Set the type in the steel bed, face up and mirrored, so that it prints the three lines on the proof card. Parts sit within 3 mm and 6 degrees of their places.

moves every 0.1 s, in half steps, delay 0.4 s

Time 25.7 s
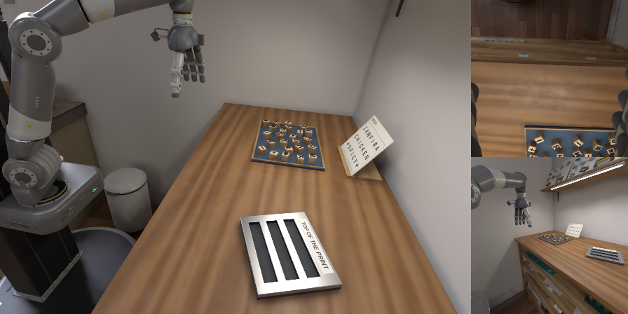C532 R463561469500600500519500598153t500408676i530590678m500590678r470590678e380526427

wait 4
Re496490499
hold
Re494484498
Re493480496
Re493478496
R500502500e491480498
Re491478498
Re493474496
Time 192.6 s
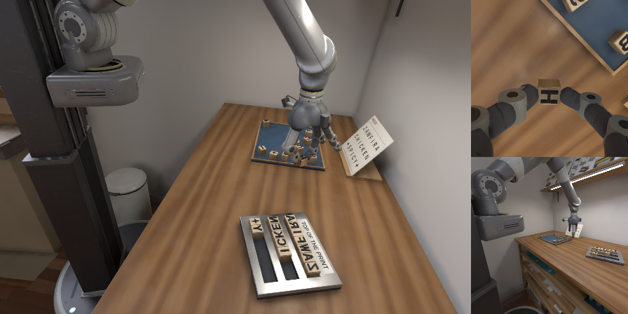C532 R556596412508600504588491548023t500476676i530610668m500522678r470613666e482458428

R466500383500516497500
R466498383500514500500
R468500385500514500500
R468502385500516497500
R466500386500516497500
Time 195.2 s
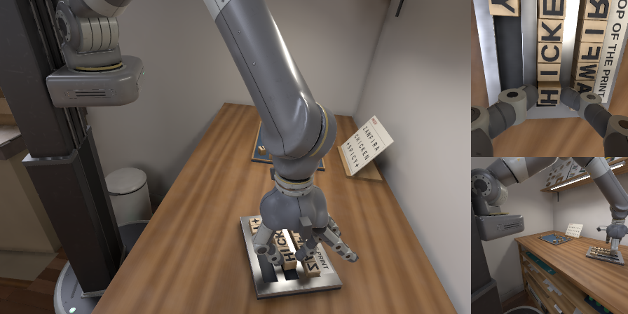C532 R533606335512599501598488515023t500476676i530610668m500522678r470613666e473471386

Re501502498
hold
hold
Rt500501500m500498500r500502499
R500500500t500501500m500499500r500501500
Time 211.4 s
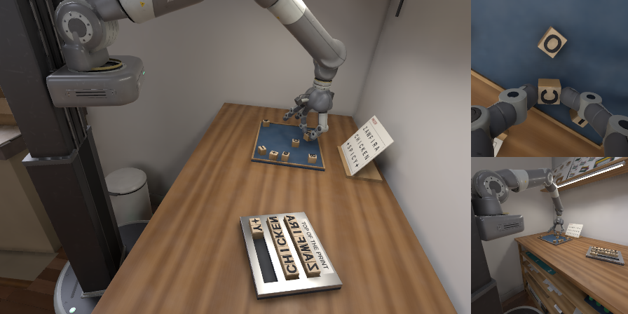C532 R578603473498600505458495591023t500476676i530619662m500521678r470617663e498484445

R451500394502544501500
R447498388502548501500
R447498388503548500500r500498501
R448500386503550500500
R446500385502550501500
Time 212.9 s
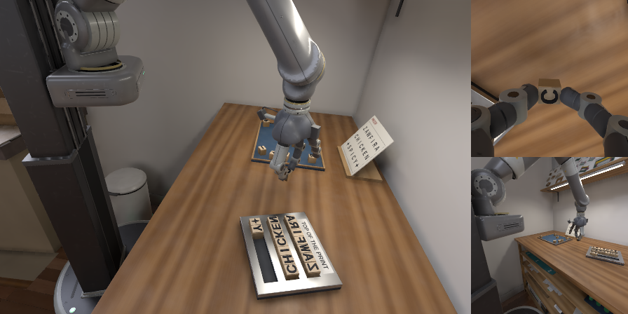C532 R541596393507600507569490572022t500476676i530611667m500522678r470611667e474454411

R451502394500546497500
R458508414500536500500
R470514440500526500500
R485518468498514499500
R493518486497506500500
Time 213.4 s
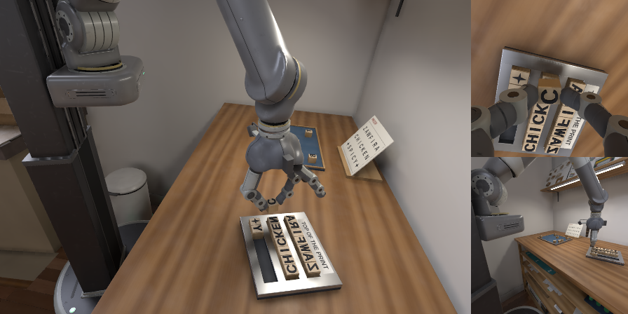C532 R526596362511599504594488532022t500476676i530611667m500522678r470611667e467453400

R497514497
R502508501
hold
hold
hold
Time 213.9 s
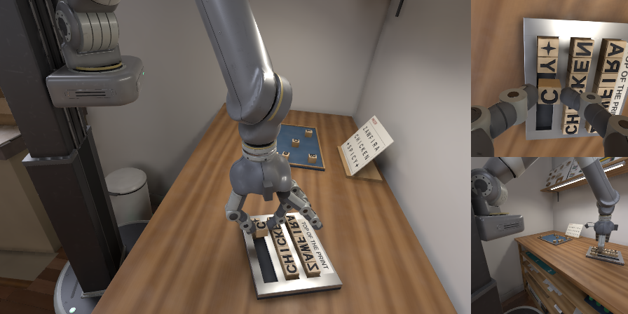C532 R520600350512599502598488515022t500476676i530611667m500522678r470611667e466456393

R500510500501496498500
R500520500501492498500
R498520499
R500516500
R499512502
R499510502
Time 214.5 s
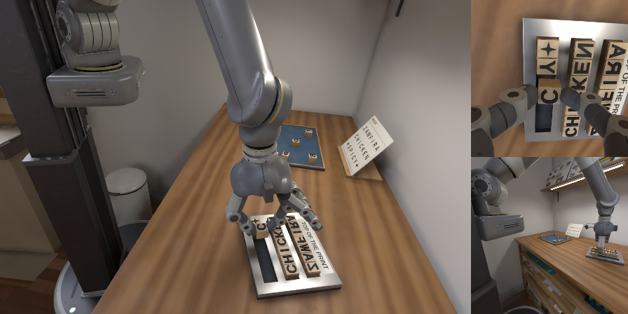C532 R520601350512599502598488516022t500476676i530611667m500522678r470611667e466457392

R499506502
R499506502
R499506502
R499504502
R499502502
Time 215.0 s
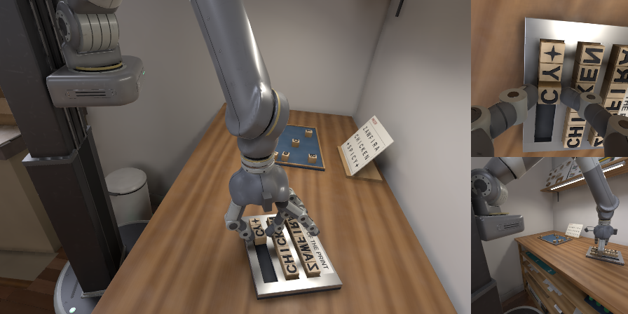C532 R520606350512599502598488518022t500476676i530611667m500522678r470611667e467460390

hold
hold
Rt500502499m500497499
Rt500499500m500499500
Rt500498500m500501500
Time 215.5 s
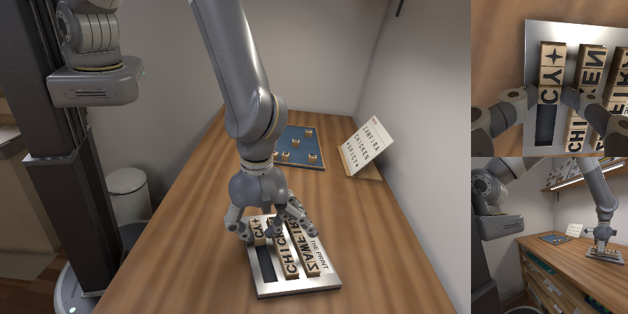C532 R520607350512599502598488518022t500476676i530611667m500522678r470611667e467460390

Rt500497500m500503500
Rt500498500m500502500
hold
R500496500
R500490500t500499500
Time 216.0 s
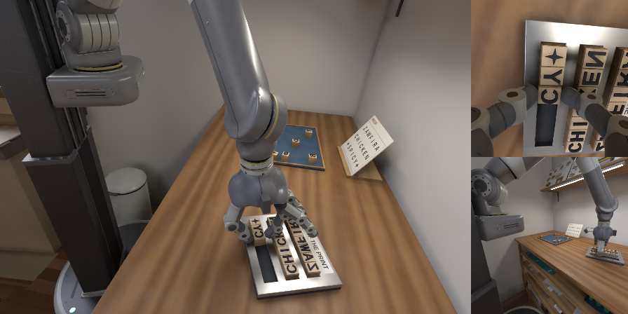C532 R520607350512599502598488518025t500475676i530611667m500523678r470611667e467460390

R500478500i500506496r500506496
R500462500i500510493r500510493
R501456508500502500500t500499500i500511492m500501500r500511492
R502464523499508502500i500508494r500508494
R506476545500518503500i500505496r500505496
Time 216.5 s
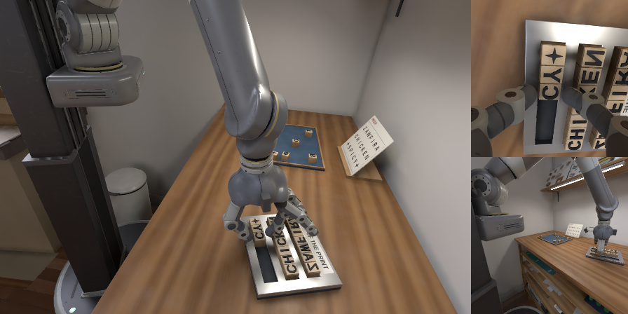C532 R519606350512599502598488518028t500473676i530611667m500524678r470611667e467460390

R511490576500530503500m500501500
R513498598500540503500i500501499
R514500612500546503500r500501499
R514500618500548503500
R513500620500548503500i500502498
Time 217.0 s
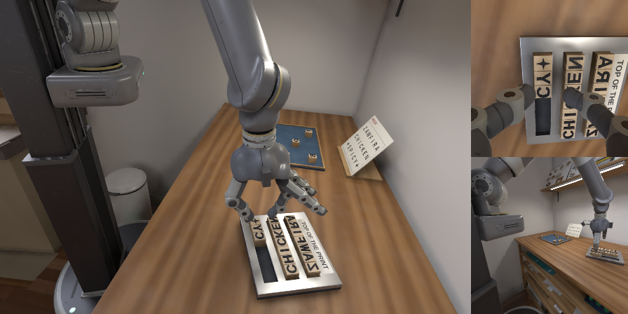C532 R520597358512599501599488508030t500472676i530624658m500525678r470623658e465453398

R513500620500548503500
R514500618500548503500
R516500619503548503500e511504613
R516500619503548503500e505508610
R514500621500546503500
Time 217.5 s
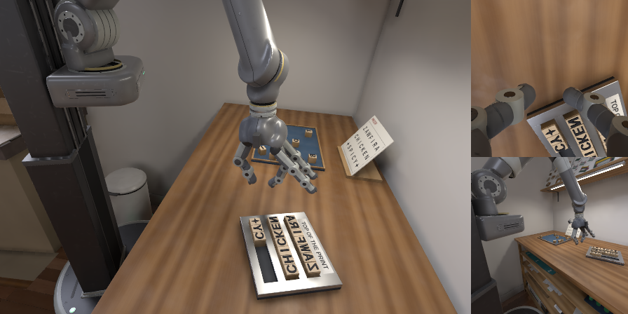C532 R524597389509600496593490464030t500472676i530623659m500526678r470624657e471447423

R513500620502546501500
R514500618502548501500
R514502612502546501500
R513506601502540501500
R508514579502532501500
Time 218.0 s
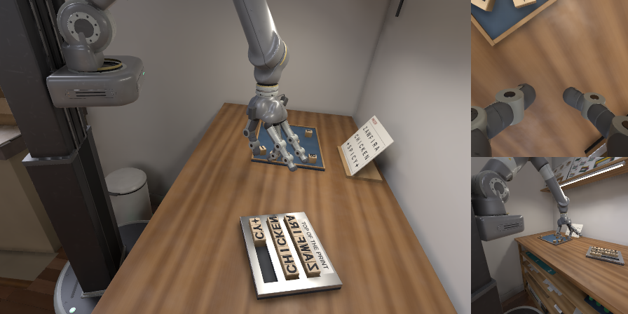C532 R528597423505600494566492426030t500472676i530623659m500526678r470624657e473448453

R508520549503520500500
R503524521503508500500
R500522506
R502512501
R500504500500500500500
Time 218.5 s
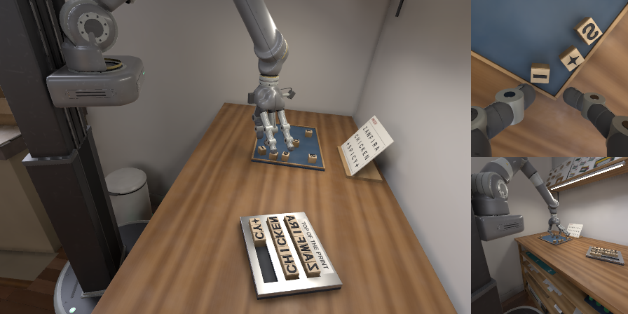C532 R531599450502600494534494406030t500472676i530623659m500526678r470624657e470454477

R498502499
hold
hold
hold
R500510500
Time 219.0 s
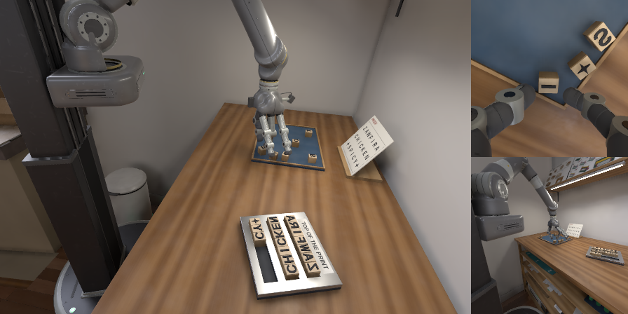C532 R531603451501600495532495405030t500472676i530623659m500526678r470624657e472457478

R500522500
R502524501
R502520501
R498516499
R498510499t500505500i500502498m500495500
Rt500506500
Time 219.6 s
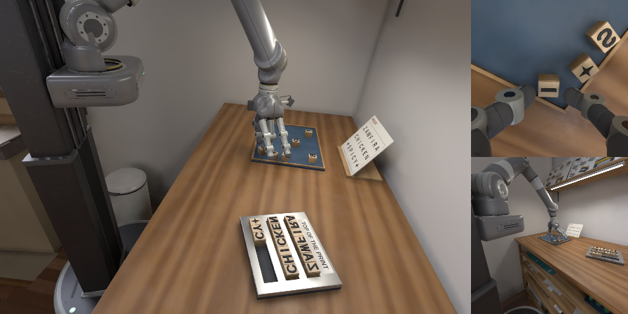C532 R531606451501600495532495405030t500472676i530623659m500526678r470624657e474459478

Rm500494500
Rt500501499i500502498m500498499
Rt500502499i500500499m500495498r500497502
Ri500498502r500495504
R500498500t500504499i500497502m500494499r500493506
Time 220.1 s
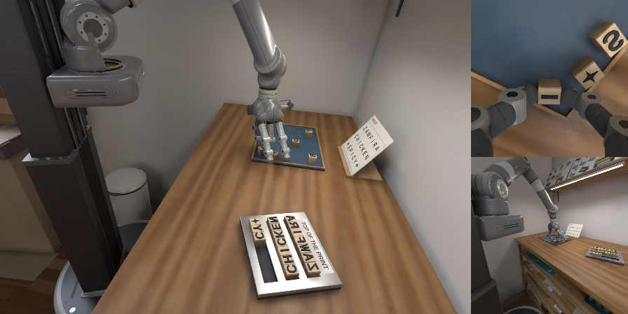C532 R531609451501600495532495405024t500475676i530623659m500523679r470624657e476461478

R500490500i500498501m500495499r500493506
R500480500i500499501r500492506
R500462500r500495503
R500450497
R499452486500494500500r500498502
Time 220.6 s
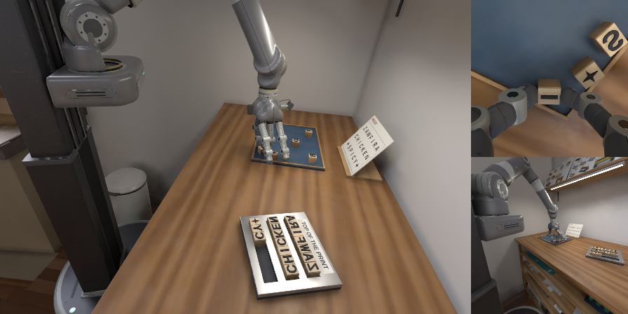C532 R531608451501600495532495405023t500476676i530617664m500521678r470619662e475461478

R496462468500488500500
R494478434500476500500
R490494404498466499500r500500499
R489500385498458499500i500499500r500503498
R487500378497454500500r500502498
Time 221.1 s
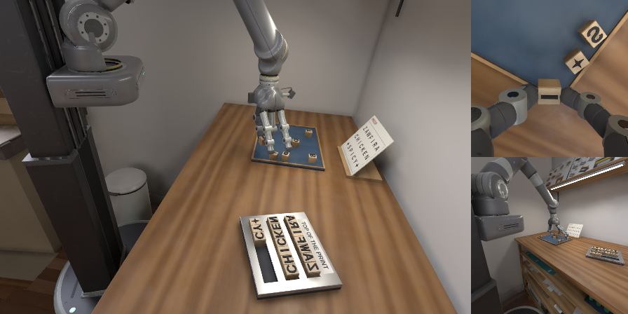C532 R531597449502600495535495406023t500476676i530617664m500521678r470613666e470454477

R487500375498454499500r500498501
R488500376498454499500i500496503r500499500
R488498376498454499500i500495504r500498501
R489498379498456499500
R487500380498456496500
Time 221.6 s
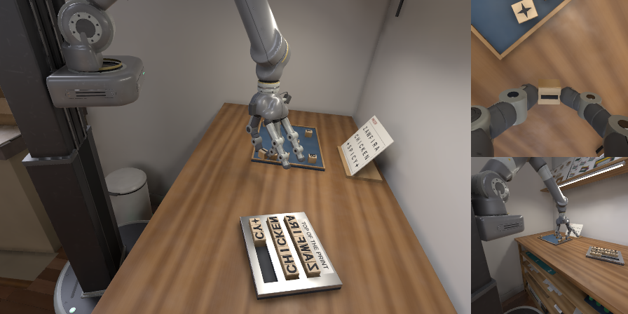C532 R528596420505600495566493426023t500476676i530615664m500521678r470613666e473449457

R487500380498456496500
R487498378500456497500
R485500376498454499500e485516405
R487500375500454497500e482522408
R489502382500456497500
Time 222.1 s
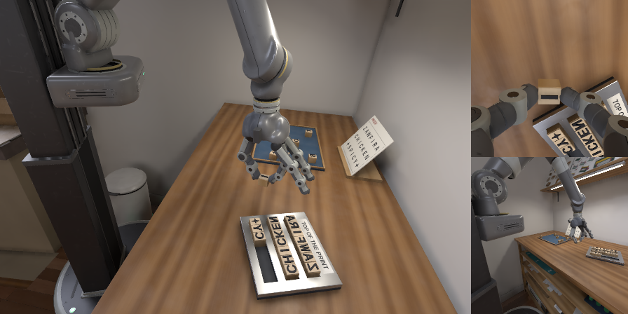C532 R525596386509600496592491461023t500476676i530611668m500521678r470611667e473448427

R490506399500462497500
R492512424500472497500
R495518456498484499500
R499520483498494499500
R500514497
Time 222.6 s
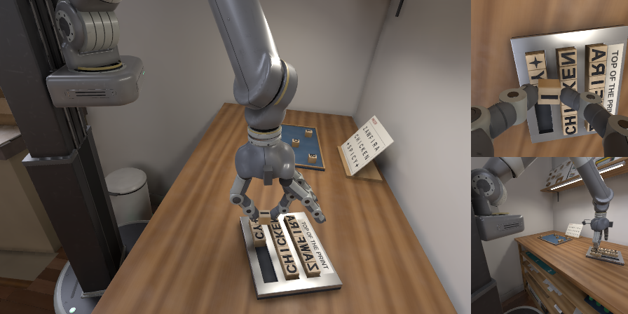C532 R522596352511599501599489504023t500476676i530611668m500521678r470611667e468453401

R499508502
hold
hold
R500500500
hold
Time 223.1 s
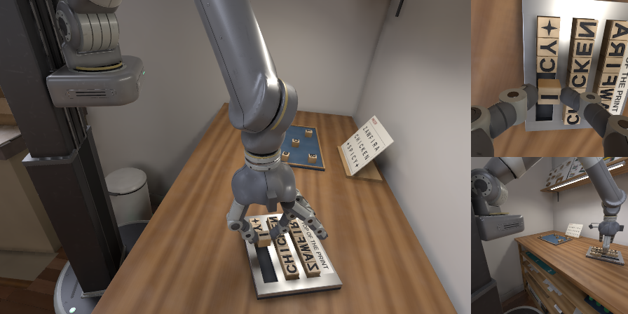C532 R521600344512599502598488514023t500476676i530611668m500521678r470611667e466459391

hold
R502508501
R500516503
R500520503
R499518502
R499514502
R499510502
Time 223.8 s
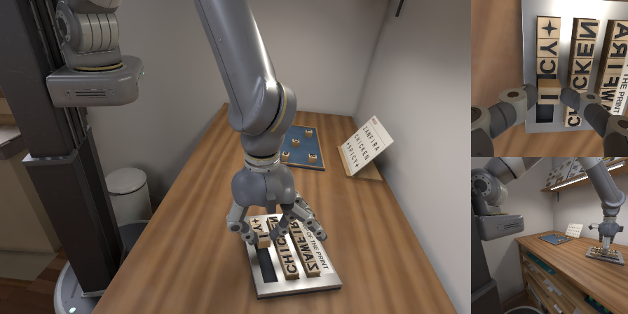C532 R521602344512599502598488514023t500476676i530611668m500521678r470611667e467459391

R499506502
R497506500
R496506502
R499504502
R499502502
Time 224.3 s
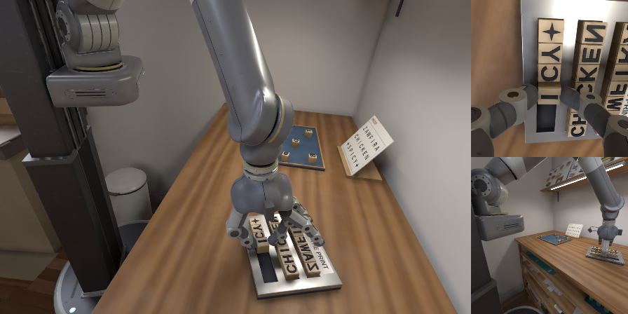C532 R521606345512599502598488514023t500476676i530611668m500521678r470611667e468462389

hold
R500500500
R500500500
Rt500503499i500501499
Rt500501500i500500499m500498500
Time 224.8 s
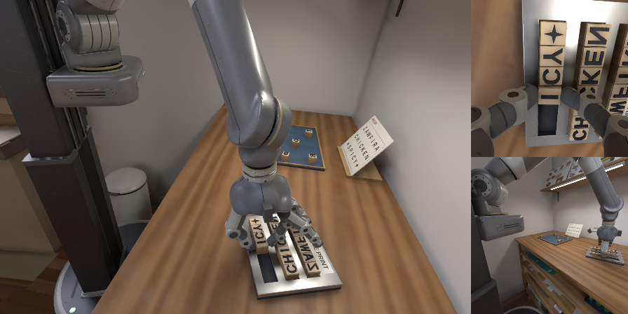C532 R520607345512599502598488514023t500476676i530611668m500522678r470611667e468462389

Rt500499500i500500501m500501500
Rt500498500m500502500
Rt500497500m500503500
hold
hold
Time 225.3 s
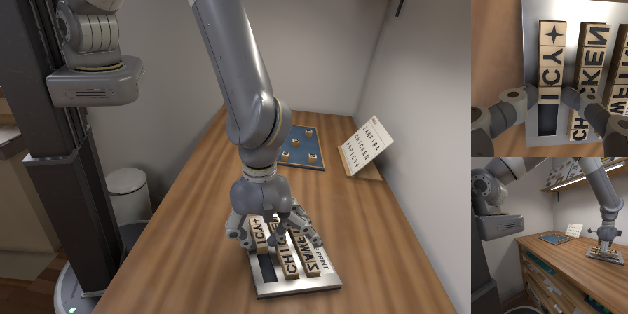C532 R520607345512599502598488514023t500476676i530610668m500522679r470611667e468462389

Rm500501500
hold
R500494500
R500486500
R500472500i500505496r500504497
R500460503t500499500i500509493m500501500r500509494
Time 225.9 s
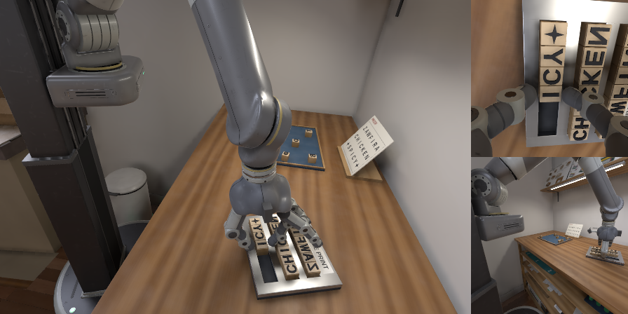C532 R520607345512599502598488514028t500473676i530610668m500524679r470611667e468462389

R501460514500506500500i500511491r500511492
R505466528500514500500i500509492r500509493
R507480559502530501500i500506495
R512492590500548503500i500504497r500504496
R515500608500556503500
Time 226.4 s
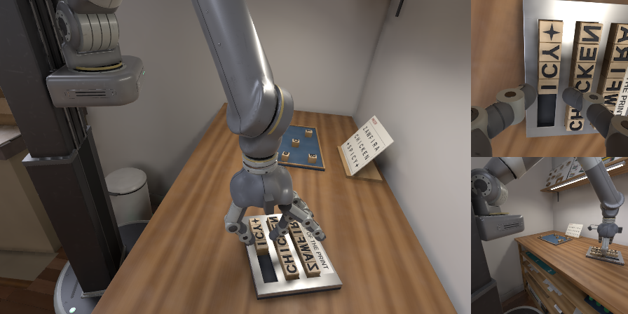C532 R520601345512599502598488514029t500473676i530614666m500525679r470615665e466459391

R515500614500558503500i500501499r500505496
R514500610500558503500r500503497
R515500608500556503500r500504496
R515500608502556501500r500501499
R513500607500556500500r500501499
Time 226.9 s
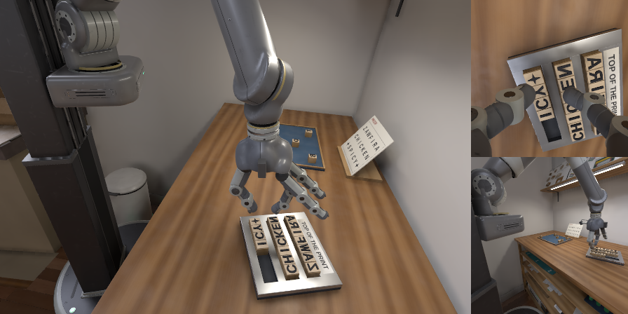C532 R523597364511599498597488480031t500472676i530625657m500526679r470621660e470451408

R513500607500556503500
R515500608502556501500
R515502611502558501500
R514502615502560501500e496524618
R516500622502562501500
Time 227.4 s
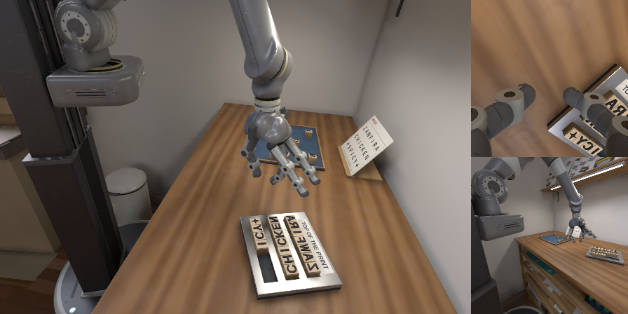C532 R527597394508599493572489431031t500472676i530625657m500526679r470625657e475449437

R518500626502566501500
R519500628502566501500
R518500626503566500500
R516500628501568498500
R516502628501568498500
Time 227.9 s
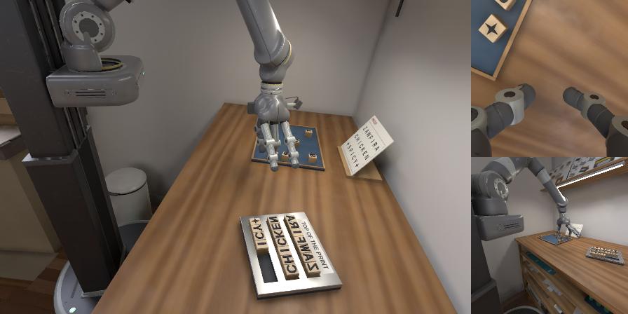C532 R530597426502600492522491403031t500472676i530625657m500526679r470625657e474454468

R516502628503566500500
R518500626503566500500
R518500626501568498500
R516502625501566498500
R516502622501564498500
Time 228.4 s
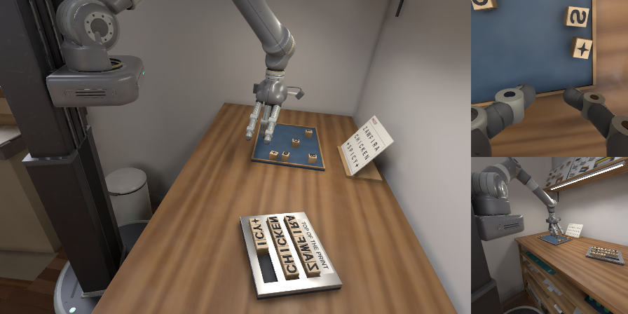C532 R535597462497600493458492410031t500472676i530625657m500526679r470625657e466465496

R515506608501558498500
R510512583503546497500
R508518555504530498500
R505524525503514500500
R502522507501506498500
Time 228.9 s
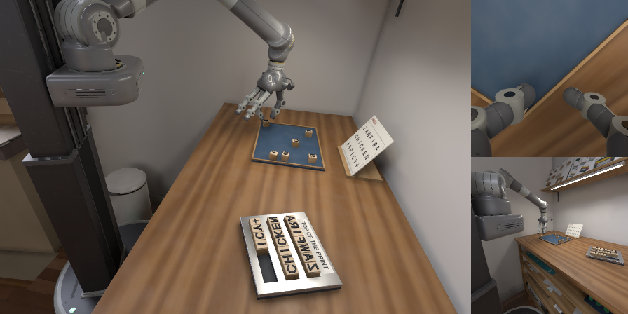C532 R540597497495600496412494453031t500472676i530625657m500526679r470625657e458480513

R500514500
R498506499
hold
hold
hold
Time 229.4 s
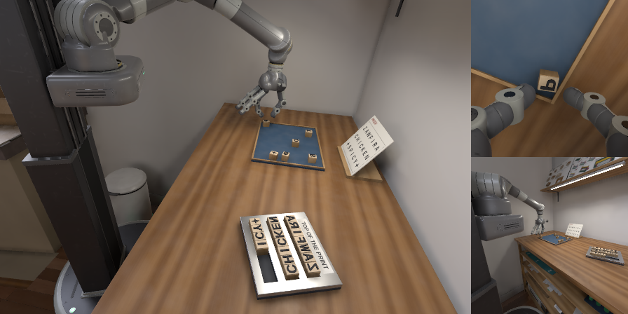C532 R542602511495600499403495478031t500472676i530625657m500526679r470625657e456489518

R500510500
R500522500
R501526498
R501520498
R500514500
